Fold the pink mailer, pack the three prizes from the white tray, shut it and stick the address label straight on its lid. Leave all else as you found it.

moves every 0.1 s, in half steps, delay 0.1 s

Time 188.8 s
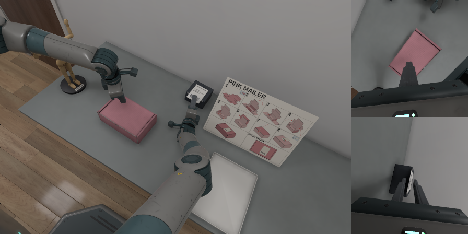C557 R545711416522517596504401517027e524639290 L458686387509599514525512404000e368605383

hold
hold
R498496497500500500500
hold
R498494497500500500480
hold
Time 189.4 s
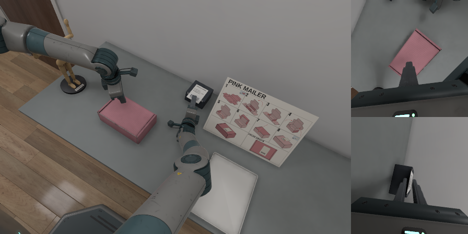C557 R545711417523517596504402517020e523639290 L458686387509599514525512404000e368605383

hold
hold
hold
R498496497
R498484497e512480505
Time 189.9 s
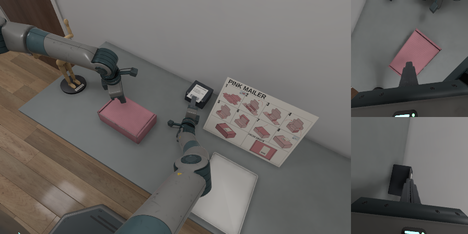C557 R545710417523516596506401515000e523640290 L458686387509599514525512404000e368605383

R498464492e534462499
R497440490e553444493
R497424486e562436488
R496416484
R496434489
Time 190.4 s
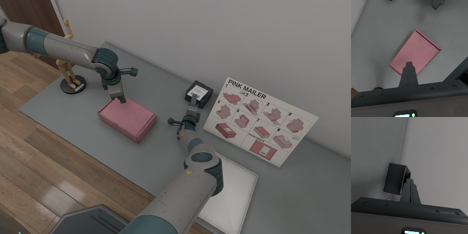C557 R545703416523517596504401517000e531632289 L458686387509599514525512404000e368605383

hold
hold
hold
hold
hold
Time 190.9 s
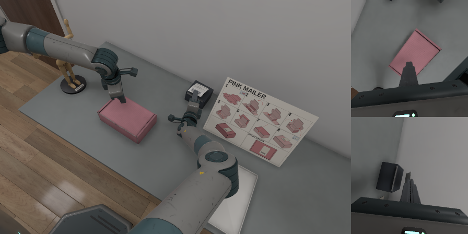C557 R544695415523517596504402517000e537625287 L458686387509599514525512404000e368605383

R477494488 L484500520
R453494478 L469504547500502500500
R420492467501500502500e505496497 L446508585
R394490458e503496498 L433510606500504500500
R377488452e498500501 L433510606
